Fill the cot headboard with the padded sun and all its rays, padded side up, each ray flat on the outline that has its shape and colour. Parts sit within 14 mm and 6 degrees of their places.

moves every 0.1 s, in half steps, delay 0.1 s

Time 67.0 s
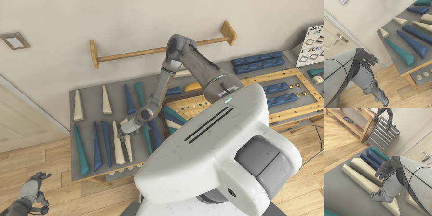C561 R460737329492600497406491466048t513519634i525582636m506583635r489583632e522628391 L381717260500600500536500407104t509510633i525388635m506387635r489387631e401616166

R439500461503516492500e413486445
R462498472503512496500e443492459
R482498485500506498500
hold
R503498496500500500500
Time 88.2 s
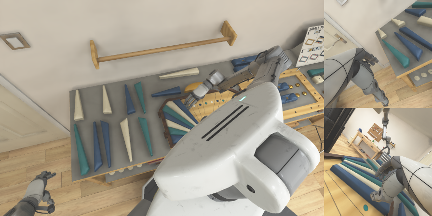C561 R558733383462589475435454439047t513519634i525582636m507582635r488582631e626631381 L388717261500600500536500407104t509510633i525388635m506387635r489387631e406616167

B481472500
B479468500
R502500500 B476465500
B473462500
B471459499
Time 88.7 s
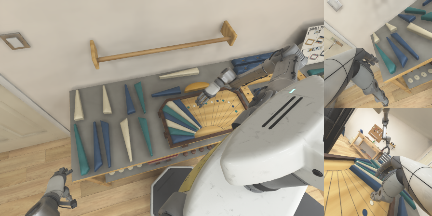C561 R577733388462589474435454439047t513519634i525582636m507582635r488582631e644631384 L407718265500600500536500407104t509510633i525388635m506387635r489387631e425616171

B470455499
B467452500
B465450500
B464447500
B463445500
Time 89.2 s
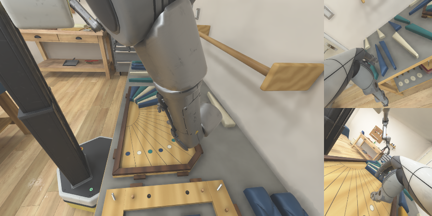C538 R505599357482589542452454575047t513519634i525582636m507582635r488582631e490497293 L415584546500600500402500482104t509510633i525388635m506387635r489387631e319482547

B461443500
B460442499
B459440499
B458439500
B457438500
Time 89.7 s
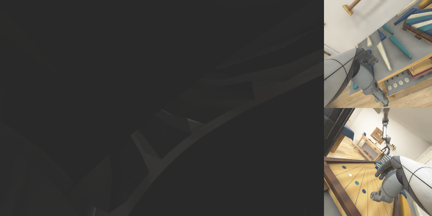C538 R506599319482589542452454575047t513519634i525582636m507582635r488582631e491497256 L416584509500600500402500482104t509510633i525388635m506387635r489387631e320482510

B457438500
B457437499
B456437500
B457438500
B457438500
